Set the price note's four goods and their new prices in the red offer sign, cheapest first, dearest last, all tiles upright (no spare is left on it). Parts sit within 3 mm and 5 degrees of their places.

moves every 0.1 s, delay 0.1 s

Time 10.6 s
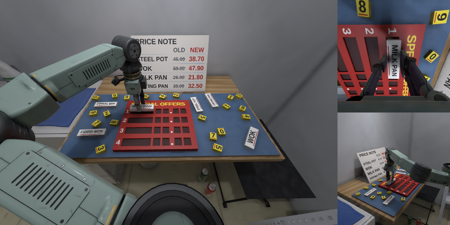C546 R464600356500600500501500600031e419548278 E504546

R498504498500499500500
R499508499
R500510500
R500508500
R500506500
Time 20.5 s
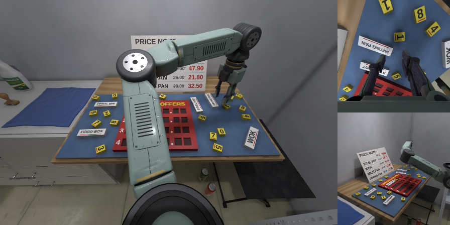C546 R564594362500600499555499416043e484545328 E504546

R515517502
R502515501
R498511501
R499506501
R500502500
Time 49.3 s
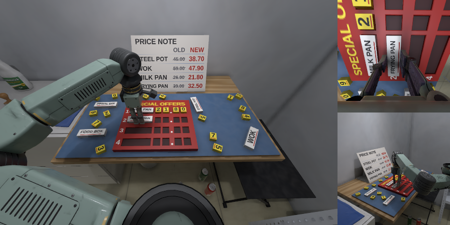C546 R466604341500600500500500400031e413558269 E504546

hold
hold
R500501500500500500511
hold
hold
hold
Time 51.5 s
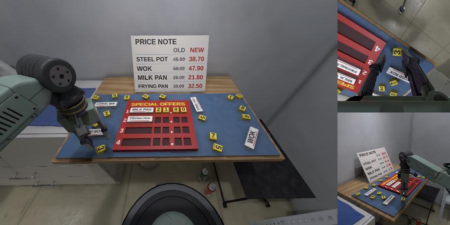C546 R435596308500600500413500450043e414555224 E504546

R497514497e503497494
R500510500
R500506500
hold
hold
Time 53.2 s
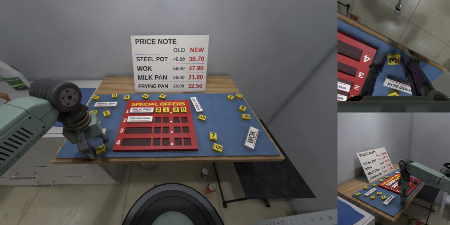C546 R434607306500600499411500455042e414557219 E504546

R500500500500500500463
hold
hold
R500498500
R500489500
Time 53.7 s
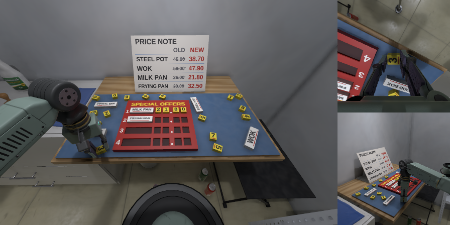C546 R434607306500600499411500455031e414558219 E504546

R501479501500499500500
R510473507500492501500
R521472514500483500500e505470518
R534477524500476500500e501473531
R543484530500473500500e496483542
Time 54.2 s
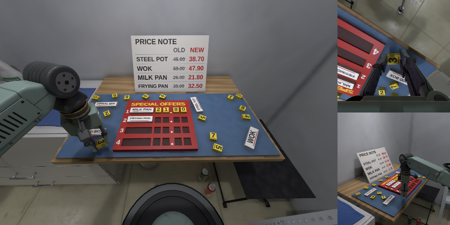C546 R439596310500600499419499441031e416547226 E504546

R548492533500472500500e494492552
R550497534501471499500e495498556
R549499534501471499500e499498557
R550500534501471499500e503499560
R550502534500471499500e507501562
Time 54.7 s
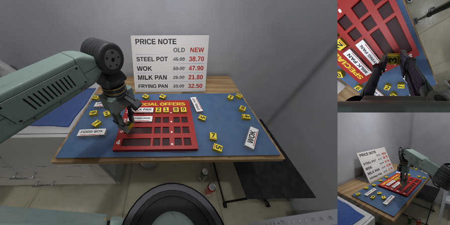C546 R461593325500600499452499412031e415544249 E504546

R548503533501472499500e511502559
R543505529501475499500e512507554
R533508522501480500500e511506540
R518512513501488500500e506507523
R506514505e500506507
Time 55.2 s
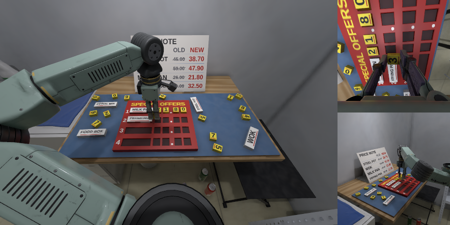C546 R486595341500600499498499400031e421545280 E504546

R500513500
R499509500
hold
R500501500
hold
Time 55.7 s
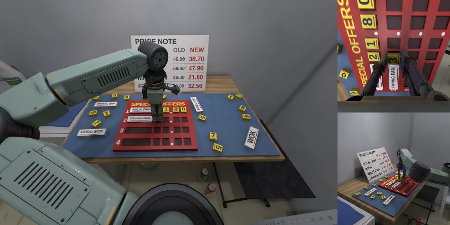C546 R486600341500600500500500400031e420547280 E504546

hold
R500504500
R500508500
R500510500
R500509500
R500507500
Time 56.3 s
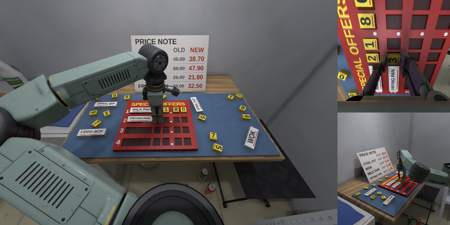C546 R486602341500600500500500400031e420548280 E504546

R500504500
R500502500
hold
hold
R500501500500500500511
hold
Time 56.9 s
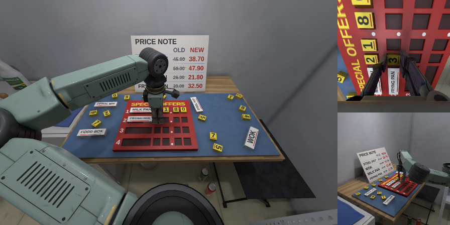C546 R486604341500600500500500400031e420549280 E504546

hold
hold
hold
hold
R500496500
R500489500
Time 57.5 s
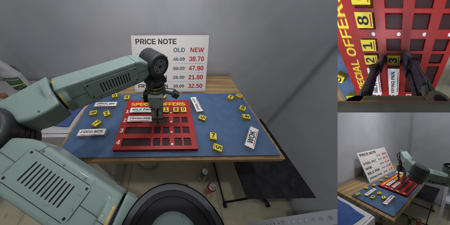C546 R486604341500600500500500400043e420549280 E504546

R493481501500498500500
R480476503500493500500
R464477506500489500500
R451483509500487500500
R443490510499486500500
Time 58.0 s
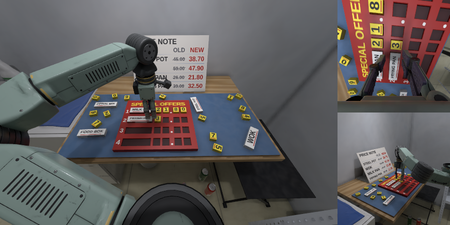C546 R473594344500600500513500401043e418547273 E504546

R441496510500485500500
R440499511500485500500
R439501511500485500500
R440502511500485501500
R441504510500486501500
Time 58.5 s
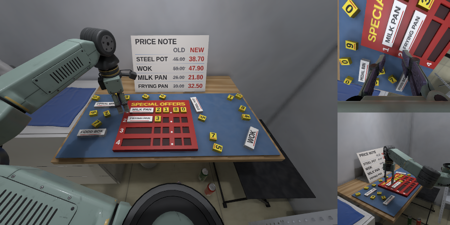C546 R442593349501600500539499408043e415549265 E504546

R446506509500487501500
R455511508500488501500
R469515506501491501500
R487516503
R497515501
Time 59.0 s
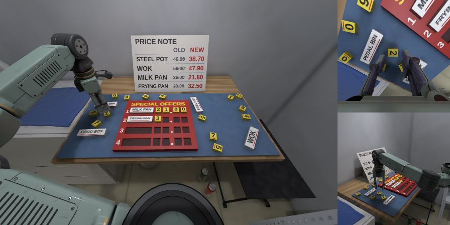C546 R423598353501600500554499416043e414552265 E504546

R501511501
R501506501
R500502500
hold
hold
hold
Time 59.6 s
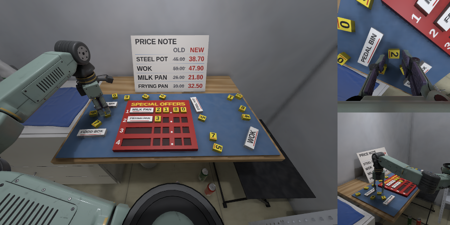C546 R423602353501600500554500416043e413554264 E504546

R501506500
R501512500500501500500
R501515500
R500513500
R500508500
hold
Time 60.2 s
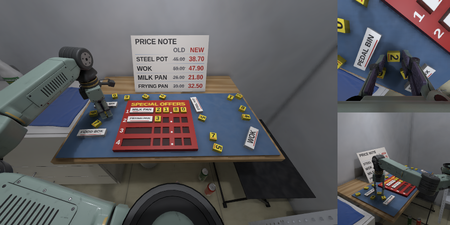C546 R423607353501600500553500415043e412557264 E504546

hold
R500499500500500500460
R500500500500500500460
R500500500500500500460
R500500500500500500463
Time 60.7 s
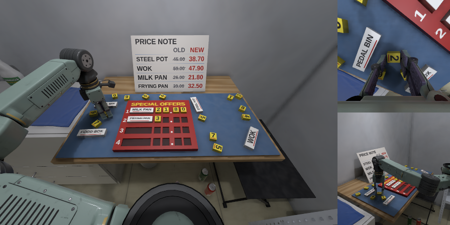C546 R423607353501600500553500415033e412557264 E504546

hold
hold
R500498500
R500489500
R502479500500498500500
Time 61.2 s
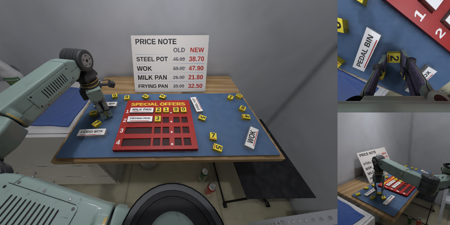C546 R423606353501600500553500415031e412556264 E504546

R510474499500486500500
R520474497499471500500
R533478495499459500500e510472498
R542484494500455500500e508479500
R548490492500451500500e505487501
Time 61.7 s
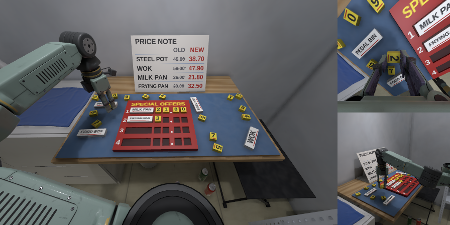C546 R433595351500600500584500446031e415548264 E504546

R550495493500451499500e503495505
R551498493500450499500e503497508
R551500493500450499500e502502512
R550500492500450499500e503501514
R549501492500451499500e505499516
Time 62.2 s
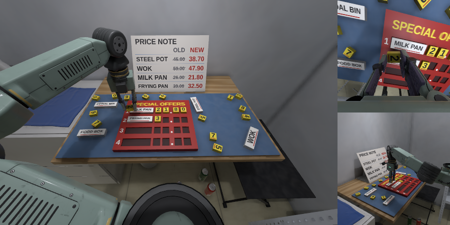C546 R458593347499600501596500529031e417544267 E504546

R549500493500451499500e506499519
R551500493500450499500e507503525
R550501493500451499500e509499525
R549503492500451499500e511499526
R541505494500457499500e511498522
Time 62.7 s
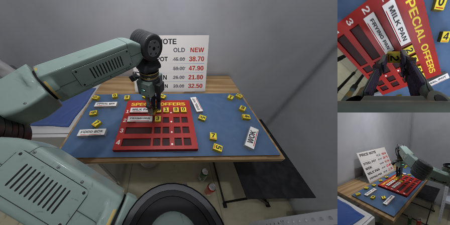C546 R484593343499600501540500592031e421544277 E504546

R534507495500465499500e508507523
R519511498500479499500e503510515
R507514499e498511507
R500513500
R499508500
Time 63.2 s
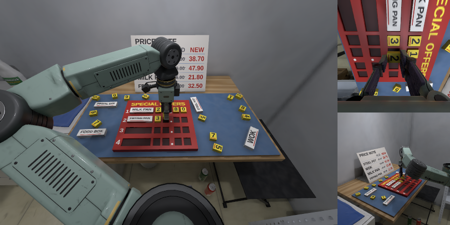C546 R495599341500600500500500600031e424547286 E504546

R499504500
hold
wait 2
R500504500
R500508500
R500510500
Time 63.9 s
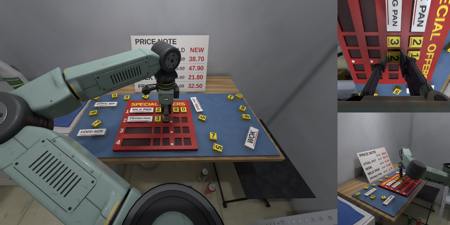C546 R495600341500600501500499600031e424547286 E504546

R500509500
R500506500
R500504500
hold
R500501500
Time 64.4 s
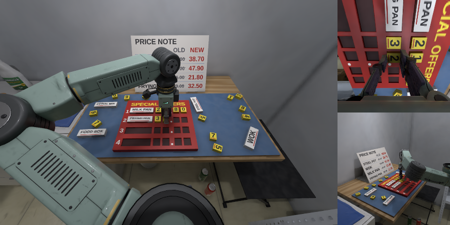C546 R495604341500600501500499600031e423549287 E504546

hold
hold
R500501500500500500511
hold
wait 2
R500496500
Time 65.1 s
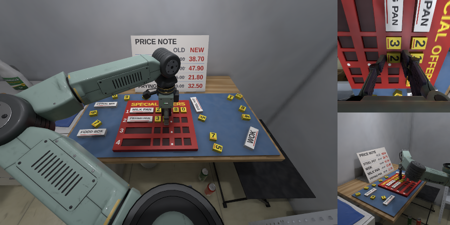C546 R495605341500600500500500600043e423549287 E504546

R500489500
R504482497500507500500
R512478492500519500500
R522479485500532500500
R531484479499539500500e509505519
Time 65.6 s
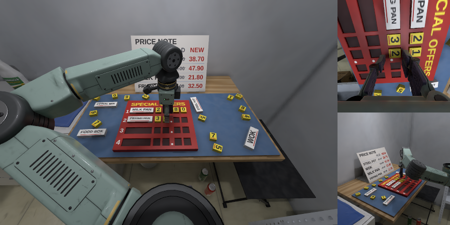C546 R497598340500600501512499599043e424547287 E504546

R537489475499543500500e512508525
R540494473500545500500e515508528
R540497472500544500500e519507530
R539500473500543500500e522508532
R539501473499544500500e526508533
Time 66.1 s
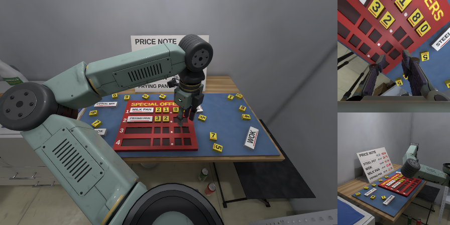C546 R517593326500600501581500559043e433550302 E504546

R540501473499545500500e531508535
R539502473500543500500e533508534
R539504473500544500500e537509534
R536507475499541500500e535502527
R530510480499535499500e527495516
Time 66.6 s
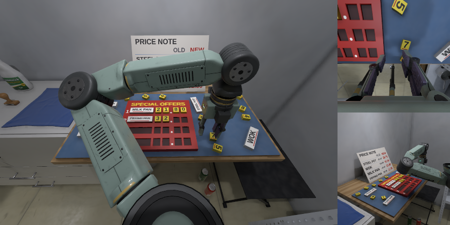C546 R537594312499600501599501484043e451553319 E504546

R520513486500524499500e517495509
R509515493500512499500
R502514499
R499511501
R499506500
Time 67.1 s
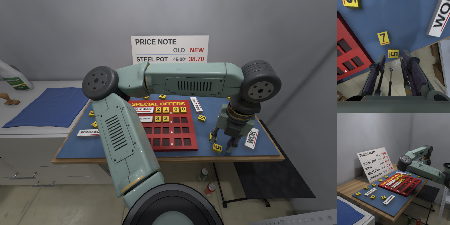C546 R544601307500600500590500456043e455554321 E504546

R500502500
hold
hold
hold
R500506501
R500512501
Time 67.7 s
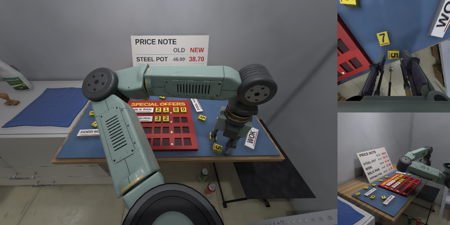C546 R544602307500600500590500457043e455554321 E504546

R500515501
R500513500
R500508500500501500500
hold
hold
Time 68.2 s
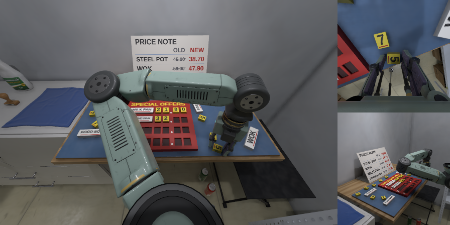C546 R544608307500600500590500456043e455557322 E504546

hold
R500500500500500500460
R500500500500500500460
R500500500500500500460
R500500500500500500463
hold
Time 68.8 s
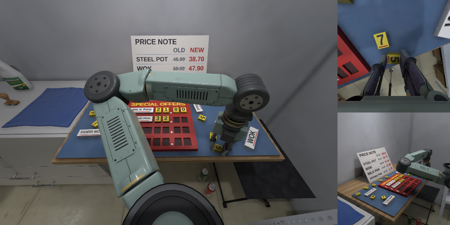C546 R544608307500600500590500456032e455557322 E504546

hold
R500494500
R500484500
R497476503500492500500
R492475507500480500500
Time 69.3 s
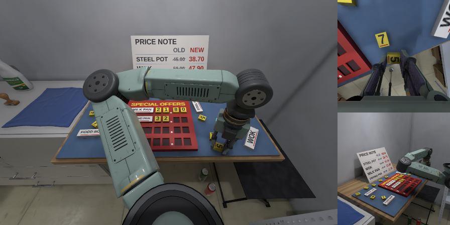C546 R544603307501600500590500456031e455555322 E504546

R485478514500468500500
R477482520500460500500e477483476
R472487525500457500500
R470491527500456500500
R469495528500455501500
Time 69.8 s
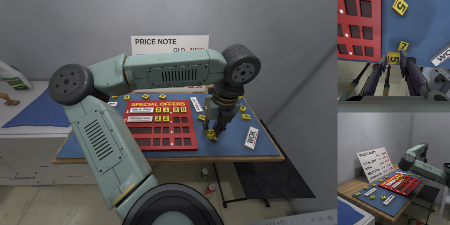C546 R534594316501600500598499518031e445547312 E504546

R469498527500456501500e480490474
R469499528500455500500e481505483
R469500528500455500500e483507485
R469501528500456500500e487498482
R470502527500457501500e489489479
